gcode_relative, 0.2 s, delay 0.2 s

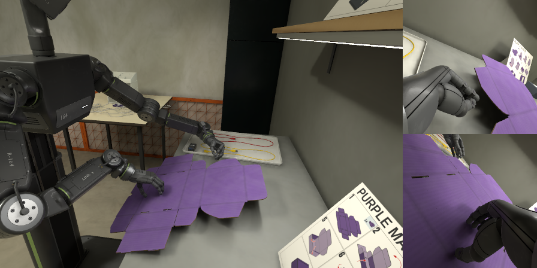R 403 -37 834, 28 0 -96, 91 32 27, 46, tips 11 9 104, 17 68 106, 3 69 105, -10 69 102, -23 71 92. L 622 207 884, -9 -95 -29, -100 8 4, 0, tips 10 -38 101, 19 -41 105, 4 -43 106, -10 -42 102, -23 -44 92. Base. Camera 655 -718 1392, -10 91 -40, 99 12 3

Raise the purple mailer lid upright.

T1 G91 G1 X0.9 Y-0.5 Z0.4 A0.1 B4.5 C0.1 S45.6
T1 M100 (thumb) 0.9 -0.2 0.9
T1 M100 (index) -0.2 0.8 -1.1
T1 M100 (middle) 1.0 0.0 0.2
T2 G91 G1 X1.0 Y-38.3 Z-3.5
